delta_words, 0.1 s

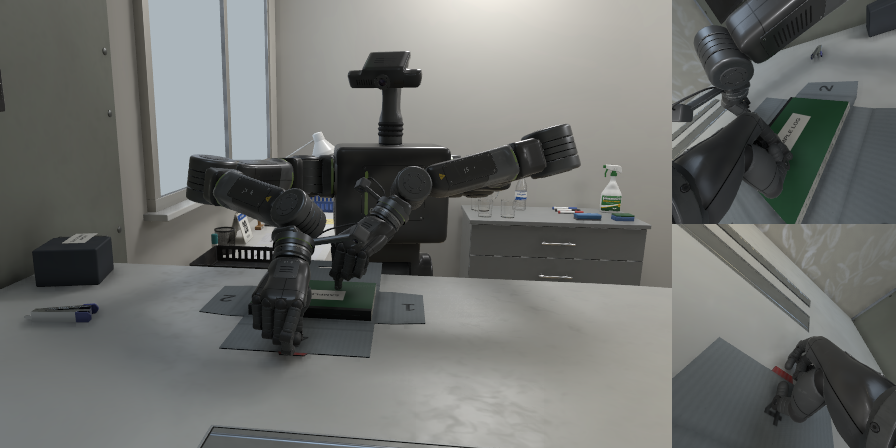R -62 346 715, -2 99 -16, -12 -16 -98, 9, tips 17 31 104, 17 68 108, 6 44 72, -10 41 62, -22 39 58. L 8 314 933, -25 97 4, 70 16 70, 0, tips 21 -44 80, 18 -46 124, 6 -43 74, -10 -40 67, -22 -38 60. Camera 346, 0 21 98, 100 0 0

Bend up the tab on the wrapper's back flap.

R left 1 down 3 tipaway 9 tipright 1 open 14t500486502i500501500m500500502r500500502l501500501 L right 0 tipaway 0t501500500i499497500m500500500r500500500l500500500
